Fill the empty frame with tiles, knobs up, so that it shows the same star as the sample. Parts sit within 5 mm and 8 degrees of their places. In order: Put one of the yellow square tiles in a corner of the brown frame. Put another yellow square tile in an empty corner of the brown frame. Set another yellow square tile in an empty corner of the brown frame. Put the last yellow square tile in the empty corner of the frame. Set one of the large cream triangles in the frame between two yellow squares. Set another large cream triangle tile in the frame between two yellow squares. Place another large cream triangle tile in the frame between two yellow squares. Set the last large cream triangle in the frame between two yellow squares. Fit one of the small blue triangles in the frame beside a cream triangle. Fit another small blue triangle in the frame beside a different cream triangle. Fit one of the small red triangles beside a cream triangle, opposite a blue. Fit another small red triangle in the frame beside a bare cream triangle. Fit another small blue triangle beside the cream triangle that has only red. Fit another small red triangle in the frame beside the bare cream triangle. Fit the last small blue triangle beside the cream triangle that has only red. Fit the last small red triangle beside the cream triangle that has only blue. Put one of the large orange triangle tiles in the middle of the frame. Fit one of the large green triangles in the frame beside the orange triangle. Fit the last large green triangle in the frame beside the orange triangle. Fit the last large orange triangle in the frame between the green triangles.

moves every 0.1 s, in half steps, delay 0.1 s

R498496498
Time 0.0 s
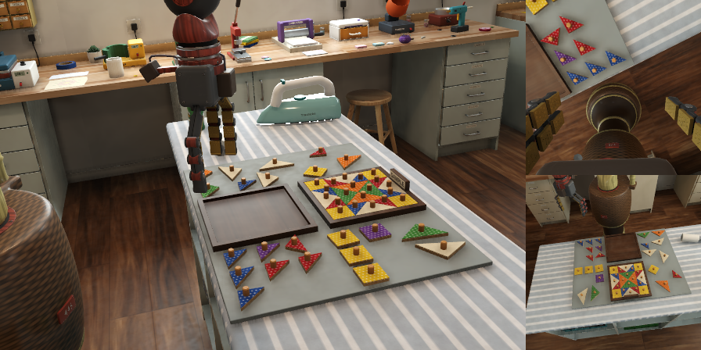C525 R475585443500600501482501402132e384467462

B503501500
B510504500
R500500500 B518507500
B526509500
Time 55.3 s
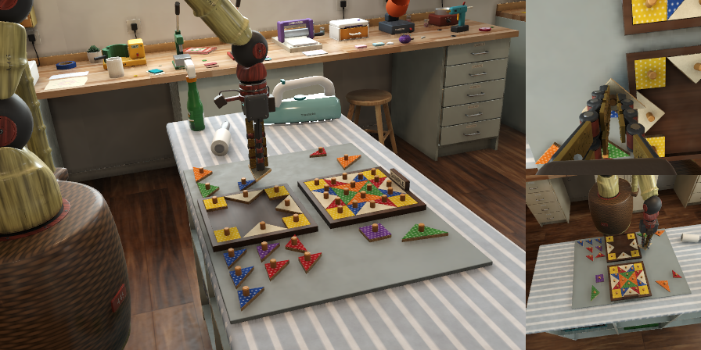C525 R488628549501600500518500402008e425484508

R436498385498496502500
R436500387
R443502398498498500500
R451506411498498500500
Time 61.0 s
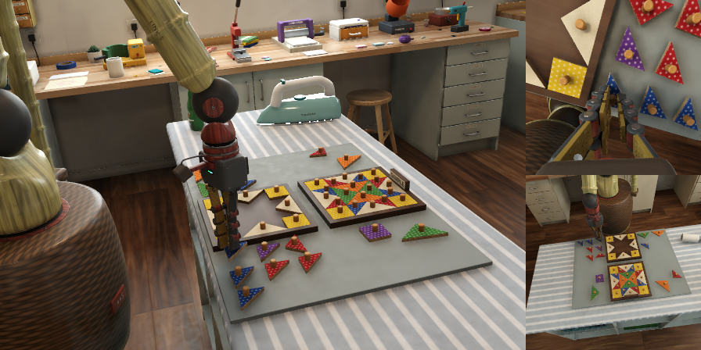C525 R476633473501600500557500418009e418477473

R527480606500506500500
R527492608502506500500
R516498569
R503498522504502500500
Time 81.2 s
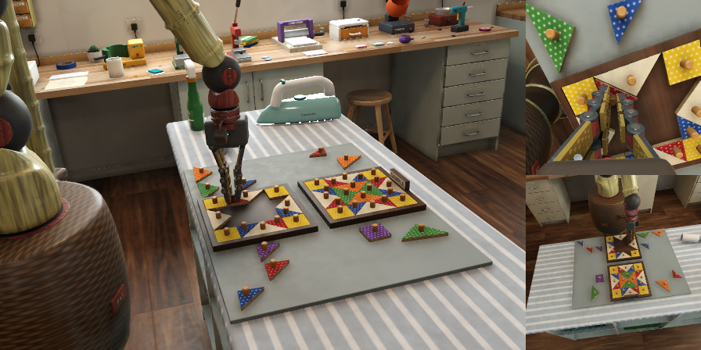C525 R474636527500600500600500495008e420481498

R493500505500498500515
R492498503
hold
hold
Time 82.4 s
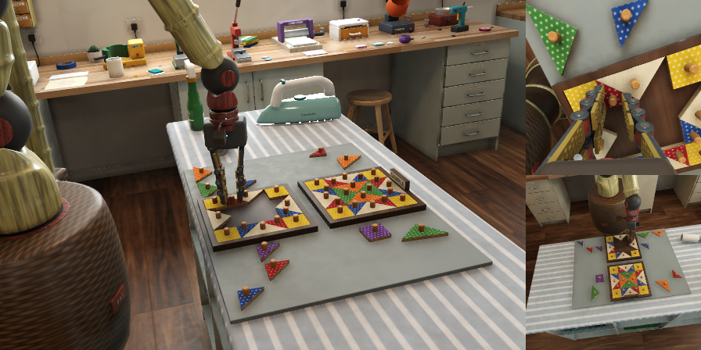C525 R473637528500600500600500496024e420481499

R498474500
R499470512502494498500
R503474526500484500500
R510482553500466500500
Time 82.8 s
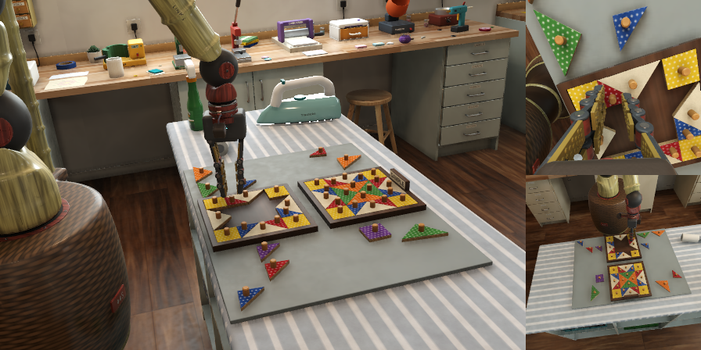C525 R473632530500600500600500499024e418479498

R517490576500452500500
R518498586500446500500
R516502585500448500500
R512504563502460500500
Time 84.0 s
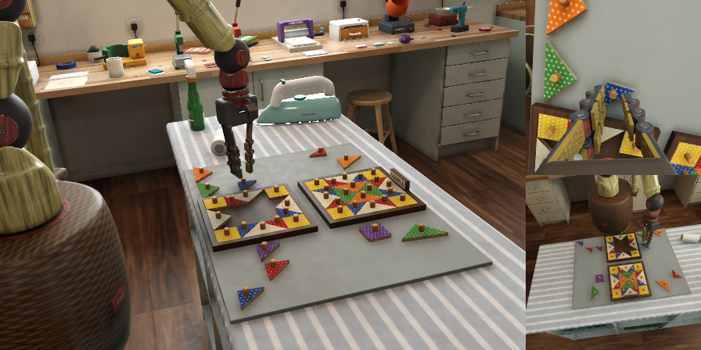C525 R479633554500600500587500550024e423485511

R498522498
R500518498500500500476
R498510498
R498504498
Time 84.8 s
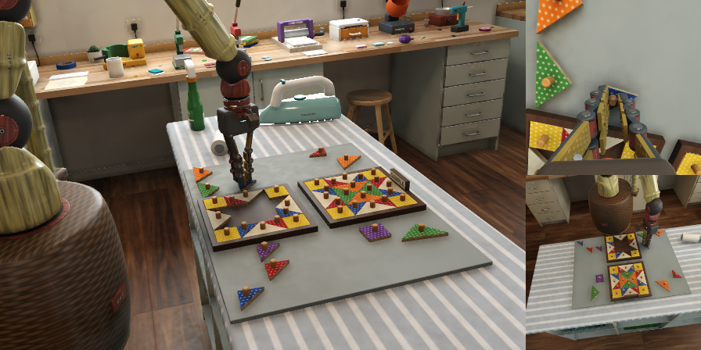C525 R479638554500600500587500550010e425488513

hold
hold
R498478498
R498458498
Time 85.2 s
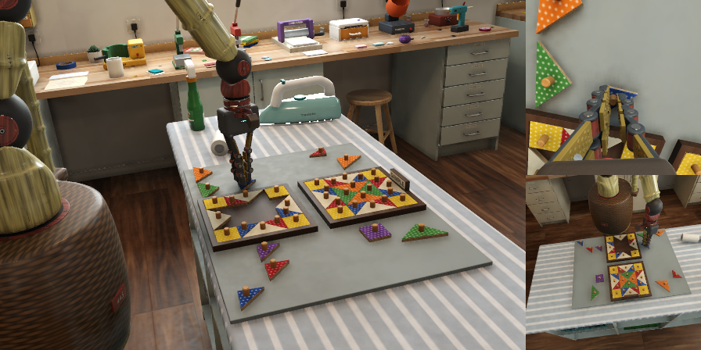C525 R479638554500600500587500550009e425488513

R498450496500506500500
R499458494500516500500
R503472490500532500500
R505482487500546500500
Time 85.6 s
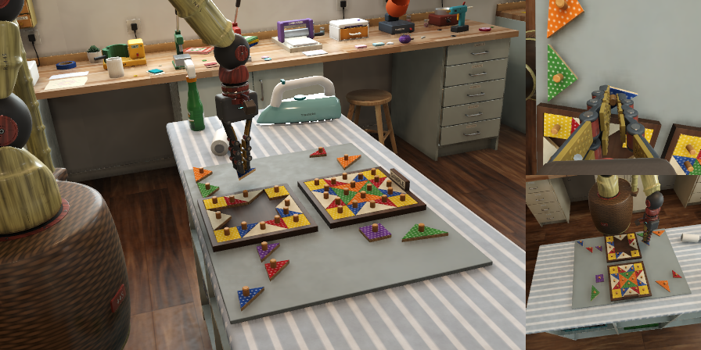C525 R479629554500600500591500542009e422484510

R504490483500558500500
R506494481500564498500
R506496481500568498500
R506496481500568500500
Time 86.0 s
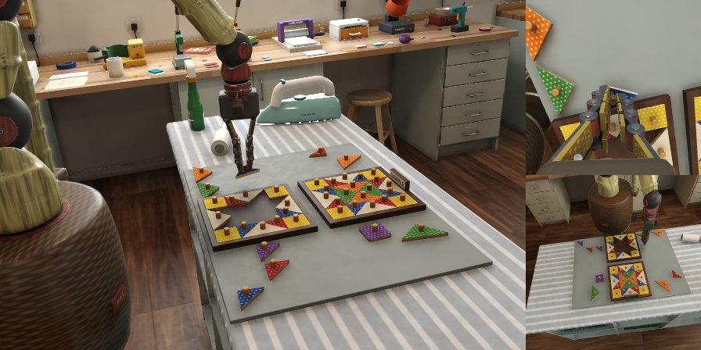C525 R481628550500600500600500498009e421482508

R506496481500568500500
R506498481500568500500
R506498481500568498500
R506496479500568498500
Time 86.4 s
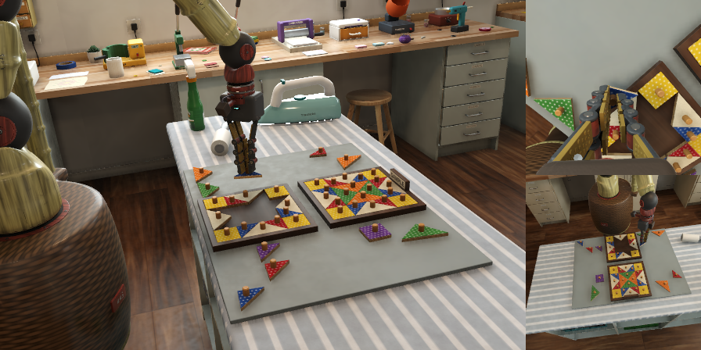C525 R483628547500600500586500449009e422482506

R506496479500568500500
R506496481500568500500
R506496481500568500500
R506496481500568500500
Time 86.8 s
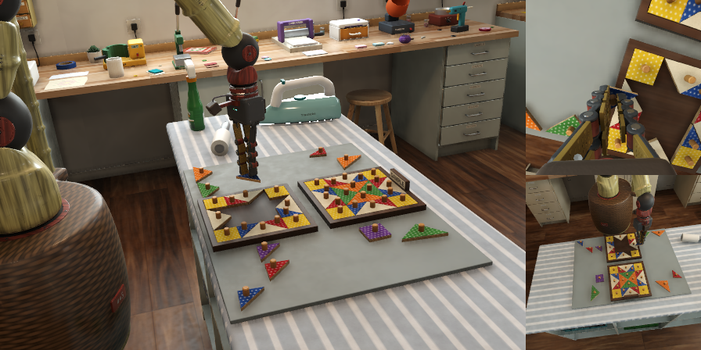C525 R485628543500600500549500413009e423482505

R504498481500568498500
R506498481500568498500
R506496481500568500500
R506496481500568500500
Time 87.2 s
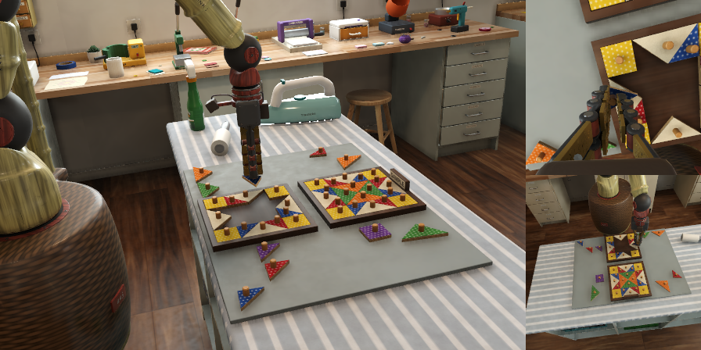C525 R487628539500600500499500400009e423482503

R506496481500568500500
R506496479500568498500
R506498479500568498500
R506500481500566500500
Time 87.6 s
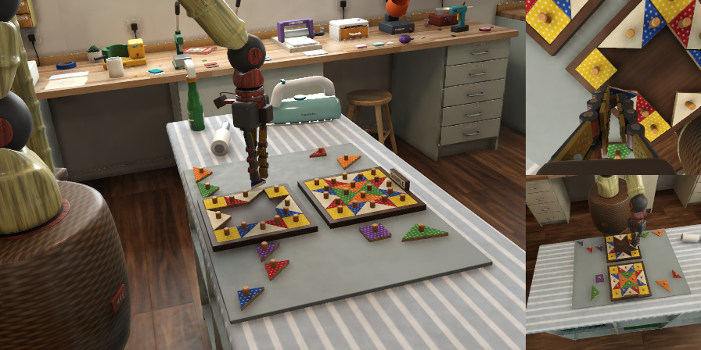C525 R488628535500600500449500414009e424482501

R506502483500560500500
R504504485500552498500
R501504490500538498500
R499504492500524500500
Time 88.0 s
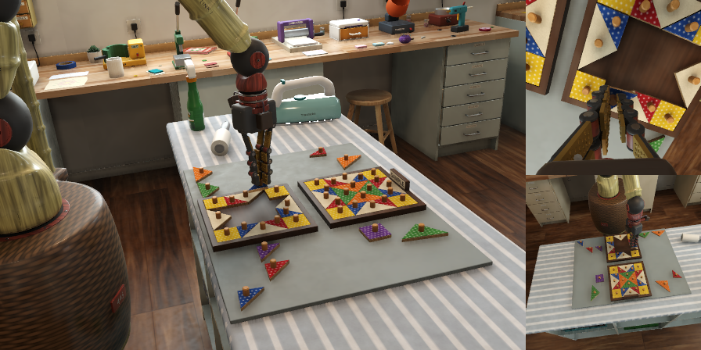C525 R490629531500600500418500443009e425482500

R500502496500512500500
R500498498
hold
hold
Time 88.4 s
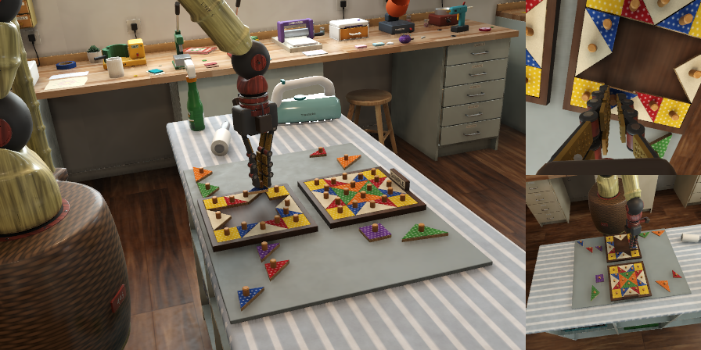C525 R490630531500600500414500450009e426483500

R496508498500496500500
R498518498500494500500
R498522498
R498520498
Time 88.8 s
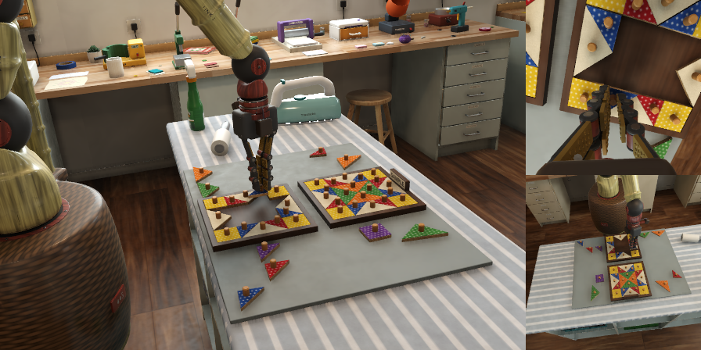C525 R490633531500600500415500447009e427484500

R498516500
R498508502
R497502504
R497498506500500500514
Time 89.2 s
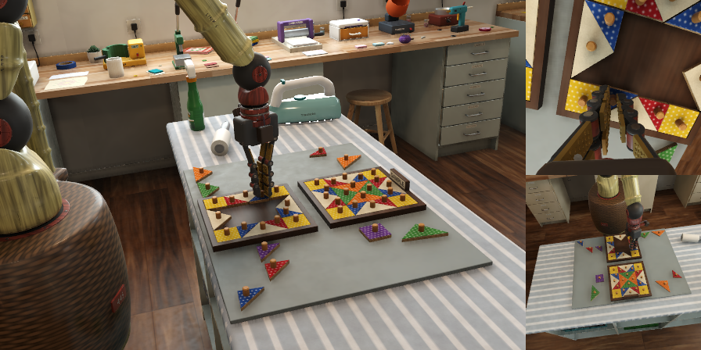C525 R490637531500600500415500447009e429486502

hold
hold
hold
R498498498
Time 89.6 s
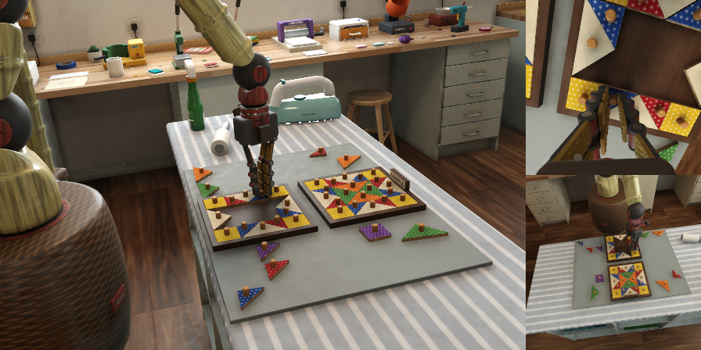C525 R490637532500600500415500447015e430487502

hold
hold
hold
R498484498
R500472500
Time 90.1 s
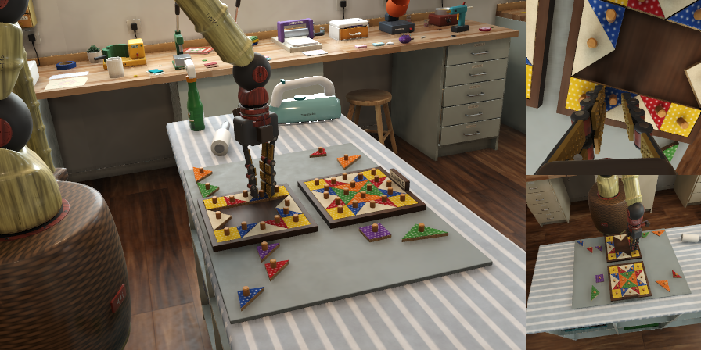C525 R490637532500600500415500447023e430487502

R505468509500498500500
R513472523
R528480545500496500500
R540488566500492500500
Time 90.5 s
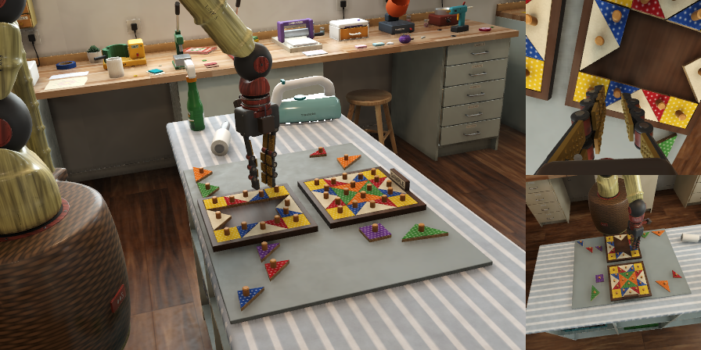C525 R492632535500600500415500447023e428485502

R550494583500492500500
R559496592502492498500
R560496594502490498500
R560494596502490500500
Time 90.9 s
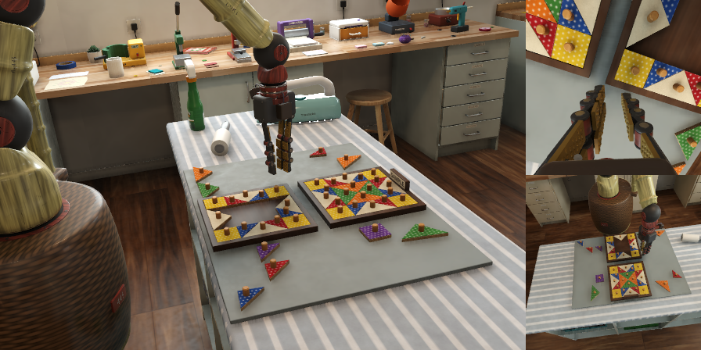C525 R503631552500600499419500442023e435491511

R560494596502490500500
R560496596502490498500
R560498596502490498500
R560498596502490498500
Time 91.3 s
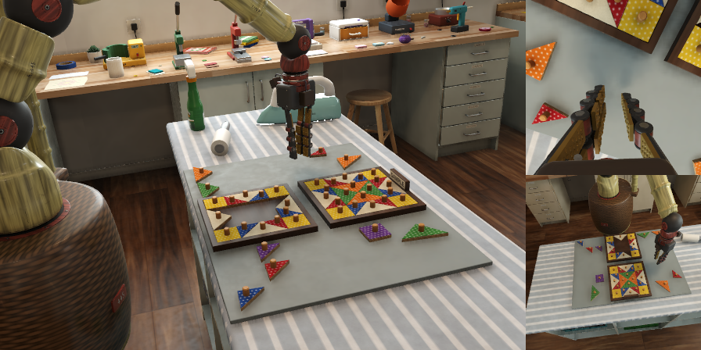C525 R517630574499600499424499435023e444503523

R554502584502492498500
R545504573502494498500
R530504551502496498500
R520502532502496498500
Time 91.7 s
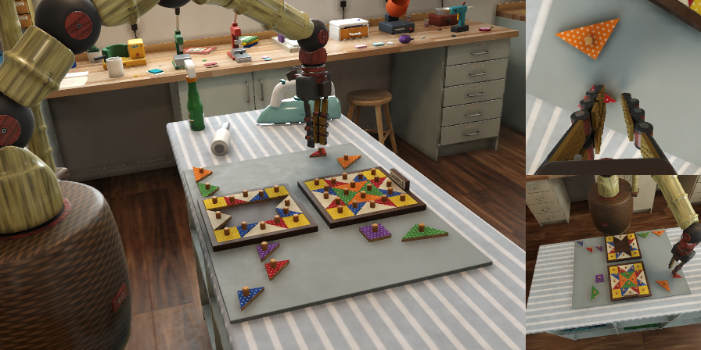C525 R529632593499600499428499431023e451520534

R508498513
hold
hold
hold
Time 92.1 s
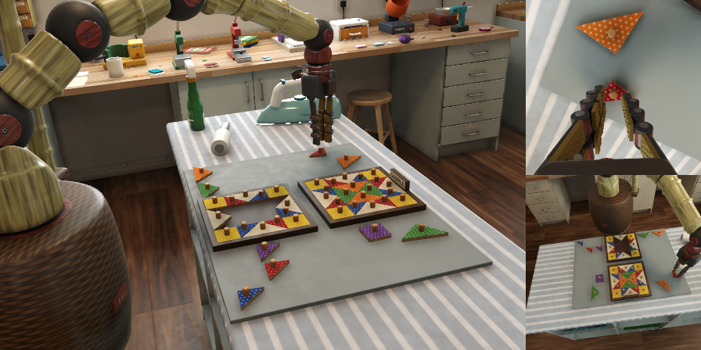C525 R532632598500600500429500429023e453525537

R498510498
R498520496
R496524497
R498516498502500500477
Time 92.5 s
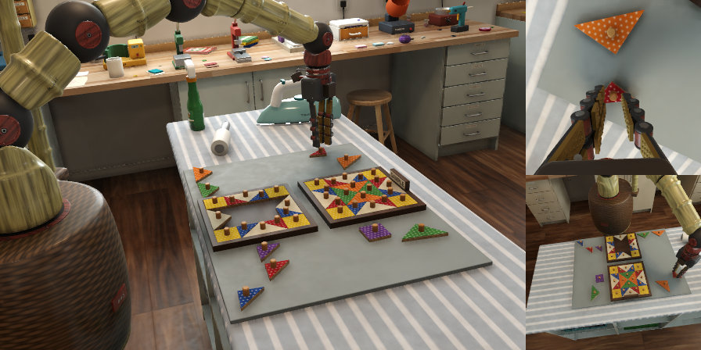C525 R532635598500600500429500429023e454526537

R496510498
R498502498
R498498498
hold
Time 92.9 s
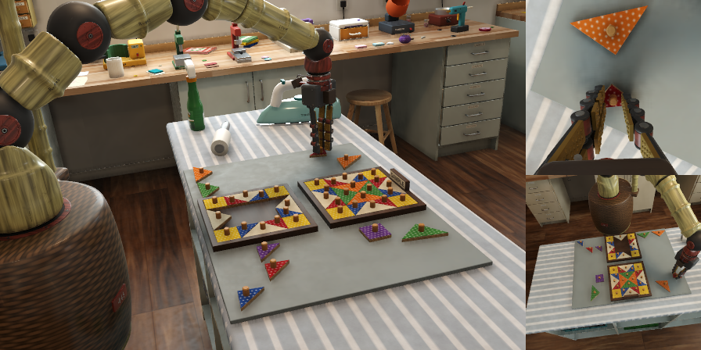C525 R532638598500600500429500429023e454528537

hold
hold
hold
hold
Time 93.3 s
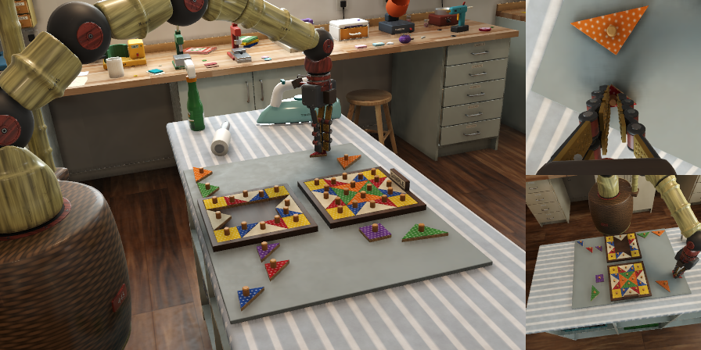C525 R532638598500600500429500429009e454528537

R496476498
R495456495
R490448485
R480456470498498500500
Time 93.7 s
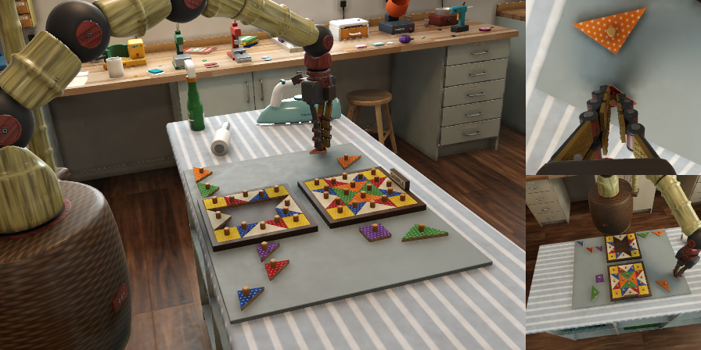C525 R532634598500600501429501429008e453525536

R465470448
R453480425500496500500
R440490404500494502500
R433492395500494502500
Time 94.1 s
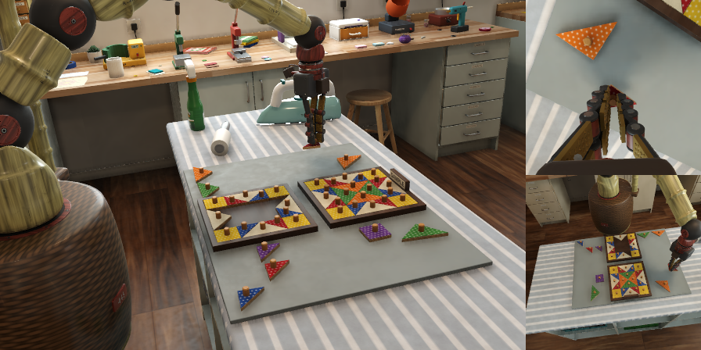C525 R525628587501600500430501428008e448511529

R430496392498494502500
R432496391498494502500
R430498392498494502500
R431498392498494500500
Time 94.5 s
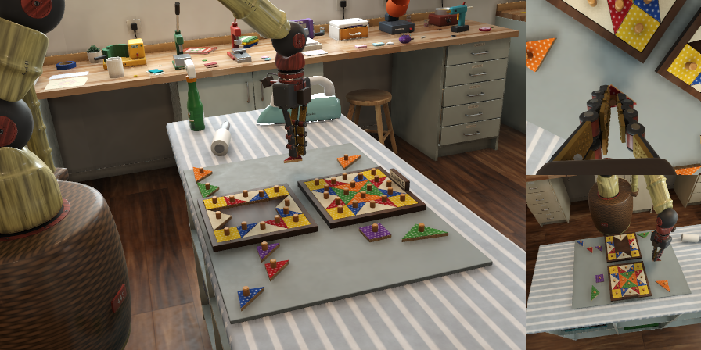C525 R511628564501600501434501425008e439496516

R430498390498494500500
R430496390498494502500
R432496391498496502500
R432498391498496502500
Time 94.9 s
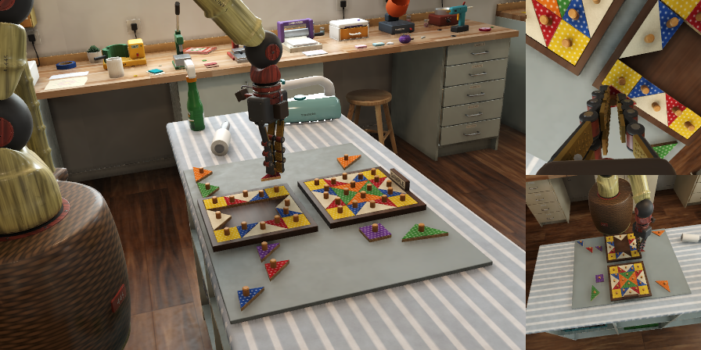C525 R496628540501600501437501422008e429485503

R432498391498494502500
R433498393498494500500
R438502403498494500500
R448506416
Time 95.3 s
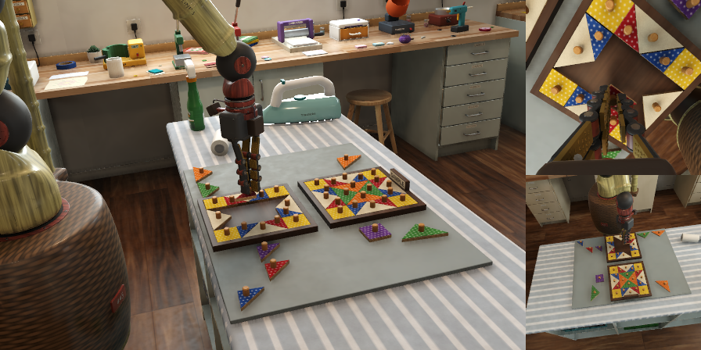C525 R482628516501600501440501420008e418478491

R464506438498498502500
R477506460498498502500
R488502481
R495498495
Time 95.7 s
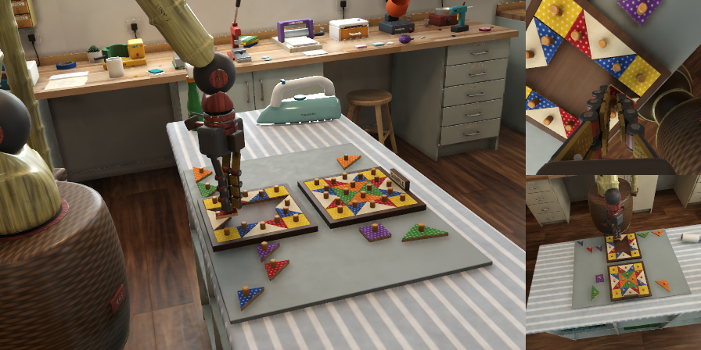C525 R473630502500600501442501418008e414476485

hold
hold
R498508498
R498520498500502500500
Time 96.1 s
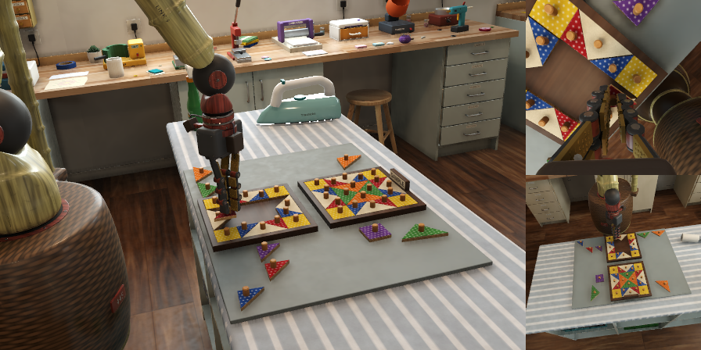C525 R473630501500600500442500418008e414476485

R498524498
R498520498
R498514498500500498500
R496508497
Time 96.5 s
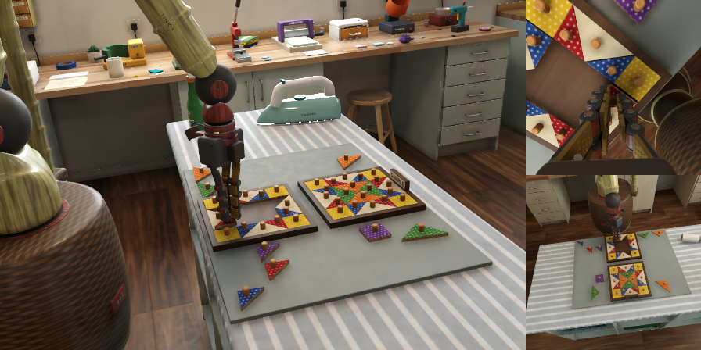C525 R473635501499600500442500419008e417478486

R493504495
R491500493500500500514
hold
hold
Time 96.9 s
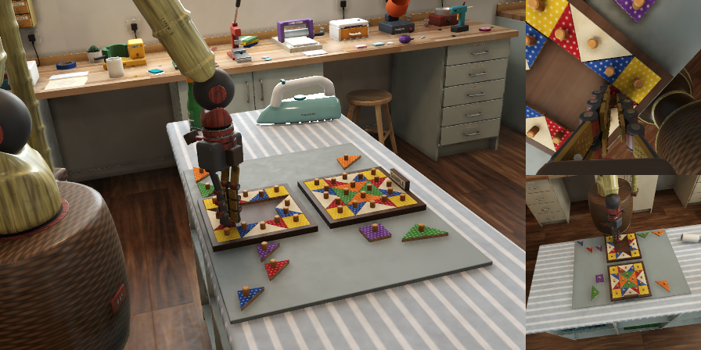C525 R472637501500600500441500419008e418479486

hold
hold
hold
hold
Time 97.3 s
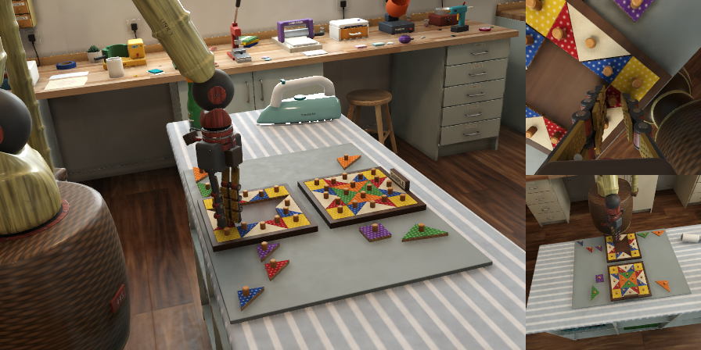C525 R472637500500600500441500419023e418479486

hold
R498484498
R498472496
R500468486500494500500
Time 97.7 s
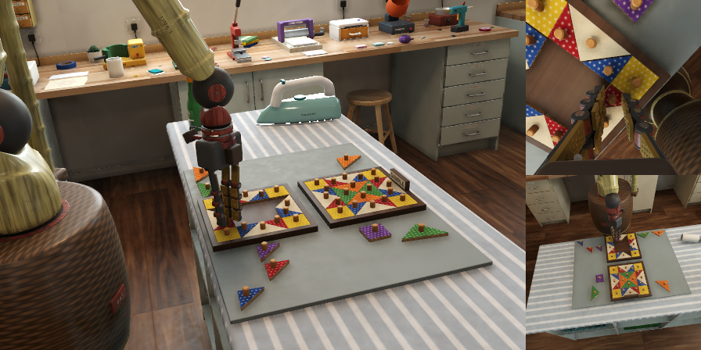C525 R472635501500600500442500419023e417478486

R501474474500486500500
R508480449500472500500
R513488426500460500500
R517494407500450500500
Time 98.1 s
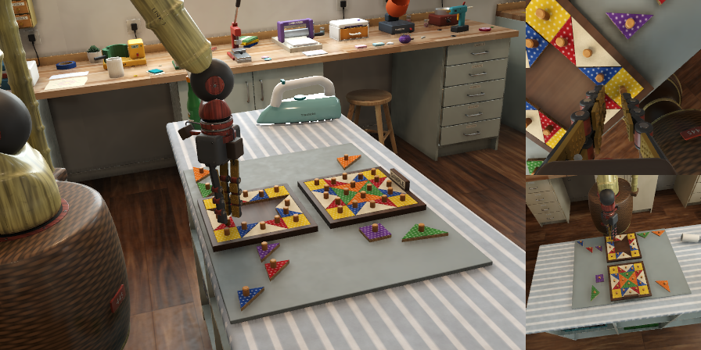C525 R473631492500600500455500411023e414476482

R520496395500444500500
R519496391500442500500
R519498389498440500500
R517500389498440500500
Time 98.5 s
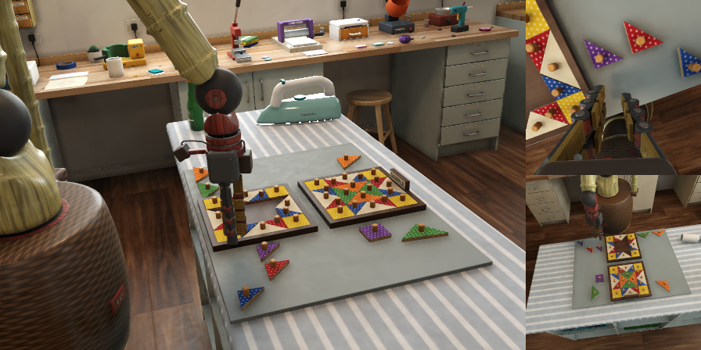C525 R478630470500600502496502400023e416476473

R517500393498442500500
R516502401498446498500
R516504415496454498500
R511506438496466498500
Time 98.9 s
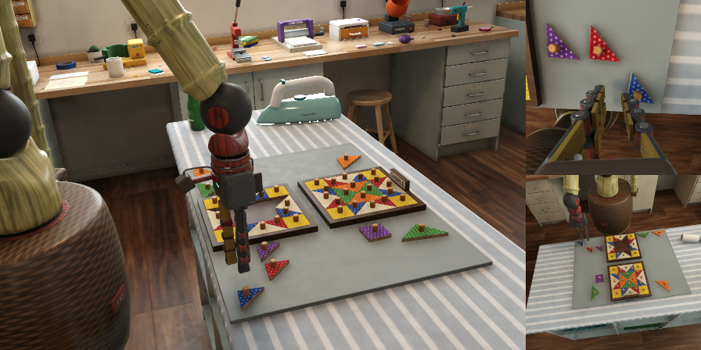C525 R482631448500600502537501407023e420478463

R505506459498478500500
R502502480498490500500
hold
hold
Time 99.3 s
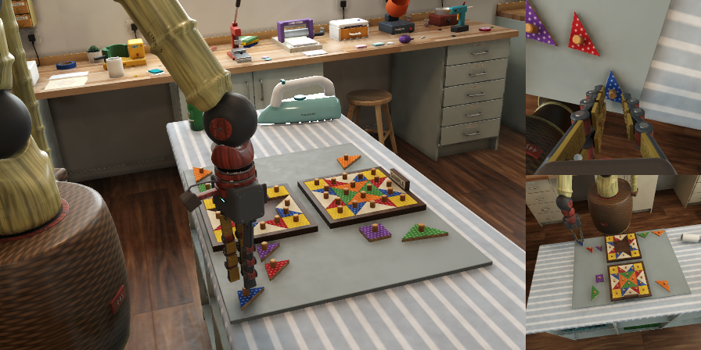C525 R484632440500600501549501413023e422480459

hold
hold
R500498500
hold
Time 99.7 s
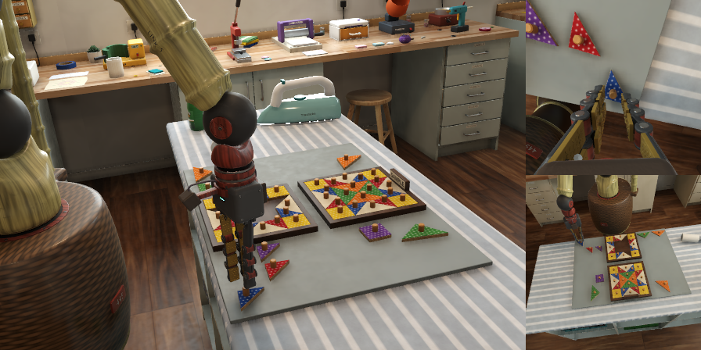C525 R484632440500600500549500413023e422480459

R498498500
hold
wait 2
R498508500
R498520498
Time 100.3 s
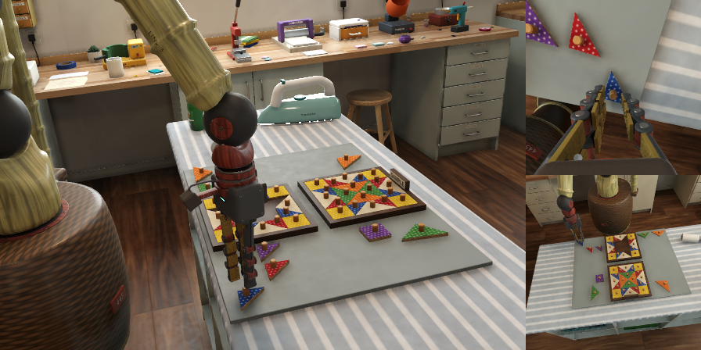C525 R484633440500600500549500413023e423480459

R498522498
R500518498500500500477
R498512500
R498506500
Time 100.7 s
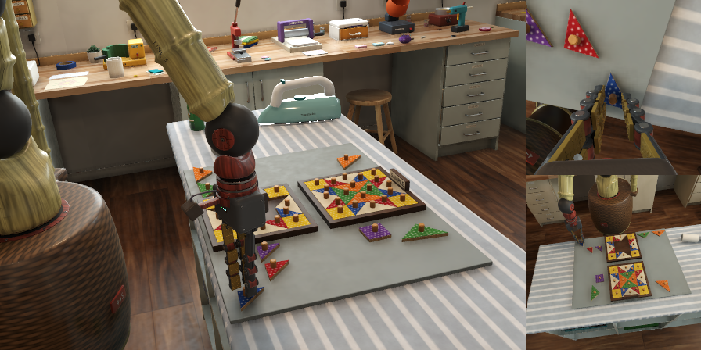C525 R484637440500600500549500413023e426483458

R498500500500500498500
hold
hold
hold
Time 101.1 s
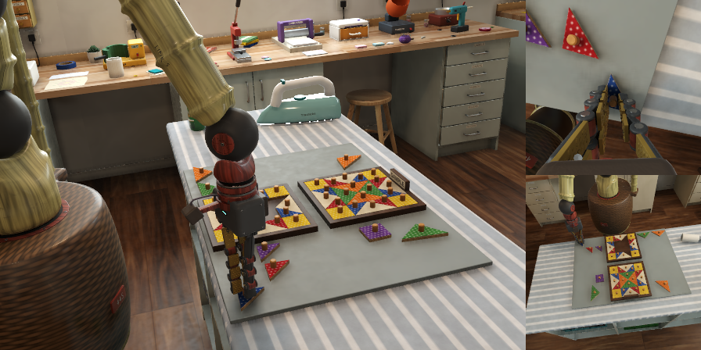C525 R484639440500600500549500413011e426483458

hold
hold
R498478498
R498460500
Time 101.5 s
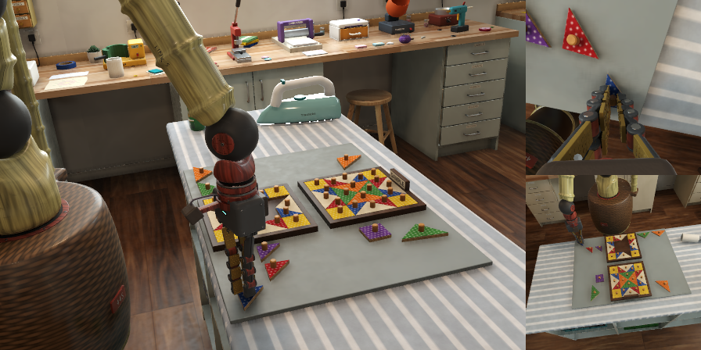C525 R484639440500600500549500413009e426483458

R495454513500506500500
R491460529500516500500
R488470554500532500500
R483482579500546500500
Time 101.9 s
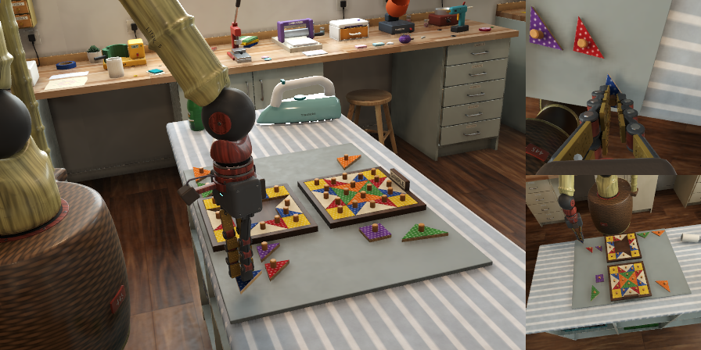C525 R483630443501600500544499410008e420479461

R478492599500558500500
R477496612502566500500
R476498616504568500500
R476498616504570500500
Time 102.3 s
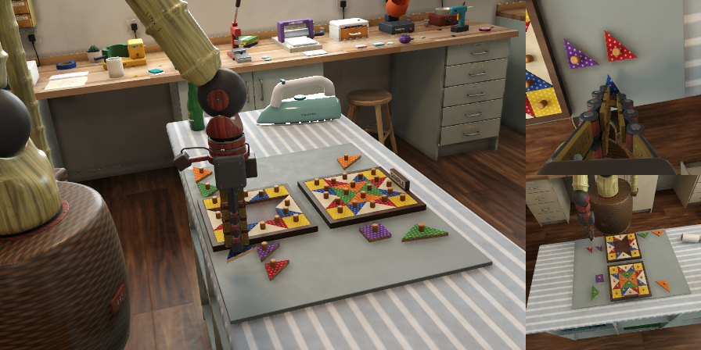C525 R480628464500600498504498400008e416476471

R476498616504570500500
R476498616504570500500
R476498616502570500500
R475500614502568500500
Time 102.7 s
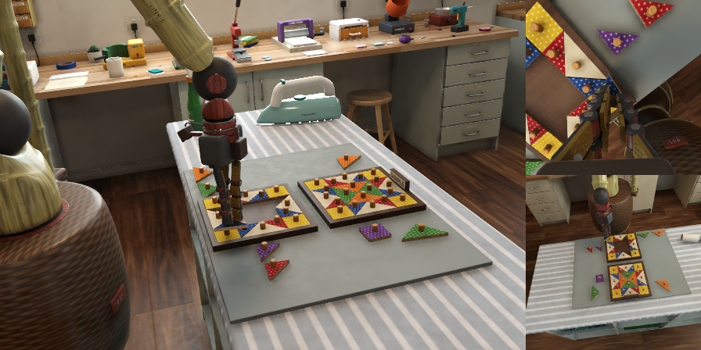C525 R475628490500600499453499412008e413475480

R478504605504562500500
R481506589504552500500
R486506564504538500500
R491506539504526500500
